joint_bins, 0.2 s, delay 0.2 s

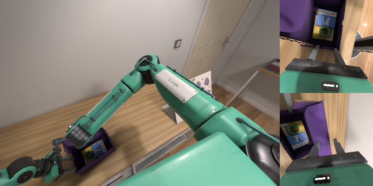R joints 89 -2 -114 107 43 -76 20, 497 138 193, 60 15 -78, 76 18 62, 50. L joints 61 71 -103 123 70 -37 -25, 393 250 75, 10 -45 -88, -98 -21 -1, 50. Torso joints 804. Base. Head -23 45. Camera 126 -31 748, 65 -28 -70, -39 -92 0

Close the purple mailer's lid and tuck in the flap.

124 127 126 135 124 123 136 83 128 128 128 128 128 128 128 117 128 128 128 128 128 128
